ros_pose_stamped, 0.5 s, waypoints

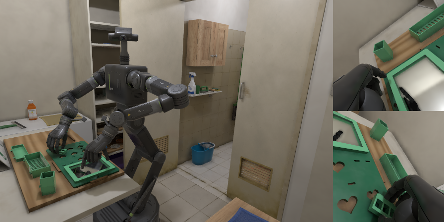R 457 72 902, 13 1 -99, 77 62 11, 32, tips 15 23 124, 21 68 125, 4 72 125, -12 67 121, -28 67 109. L 394 395 942, 0 -7 -100, -100 1 0, 72, tips 15 12 123, 15 -106 124, 6 -44 74, -10 -40 66, -22 -39 60. Base. Camera 745 1244 1426, -65 -71 -26, -74 67 3
right_pose: {position: {x: 0.4565, y: 0.0723, z: 0.9018}, orientation: {x: 0.433, y: 0.899, z: 0.031, w: 0.058}}
right_gripper: {position: 0.0320}
right_thumb: {thumb_x: 0.0150, thumb_y: 0.0231, thumb_z: 0.1240}
right_index: {index_x: 0.0209, index_y: 0.0684, index_z: 0.1250}
right_middle: {middle_x: 0.0045, middle_y: 0.0718, middle_z: 0.1255}
right_ring: {ring_x: -0.0122, ring_y: 0.0671, ring_z: 0.1208}
right_little: {little_x: -0.0279, little_y: 0.0668, little_z: 0.1094}
left_pose: {position: {x: 0.3938, y: 0.3947, z: 0.9416}, orientation: {x: 0.704, y: -0.709, z: 0.026, w: 0.026}}
left_gripper: {position: 0.0718}
left_thumb: {thumb_x: 0.0146, thumb_y: 0.0122, thumb_z: 0.1227}
left_index: {index_x: 0.0153, index_y: -0.1058, index_z: 0.1236}
left_middle: {middle_x: 0.0062, middle_y: -0.0435, middle_z: 0.0742}
left_ring: {ring_x: -0.0097, ring_y: -0.0400, ring_z: 0.0662}
left_little: {little_x: -0.0216, little_y: -0.0394, little_z: 0.0598}
base: {forward: 0.0000, left: 0.0000, turn_left: 0.000}

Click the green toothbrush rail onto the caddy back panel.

right_pose: {position: {x: 0.4564, y: 0.0727, z: 0.8920}, orientation: {x: 0.435, y: 0.897, z: 0.038, w: 0.068}}
right_gripper: {position: 0.0171}
right_thumb: {thumb_x: 0.0157, thumb_y: 0.0385, thumb_z: 0.1199}
right_index: {index_x: 0.0206, index_y: 0.0600, index_z: 0.1230}
right_middle: {middle_x: 0.0047, middle_y: 0.0648, middle_z: 0.1234}
right_ring: {ring_x: -0.0122, ring_y: 0.0665, ring_z: 0.1206}
right_little: {little_x: -0.0280, little_y: 0.0671, little_z: 0.1094}
left_pose: {position: {x: 0.3939, y: 0.3946, z: 0.9416}, orientation: {x: 0.704, y: -0.709, z: 0.026, w: 0.025}}
left_gripper: {position: 0.0720}
left_thumb: {thumb_x: 0.0148, thumb_y: 0.0117, thumb_z: 0.1230}
left_index: {index_x: 0.0153, index_y: -0.1054, index_z: 0.1239}
left_middle: {middle_x: 0.0062, middle_y: -0.0435, middle_z: 0.0743}
left_ring: {ring_x: -0.0097, ring_y: -0.0400, ring_z: 0.0663}
left_little: {little_x: -0.0215, little_y: -0.0394, little_z: 0.0599}
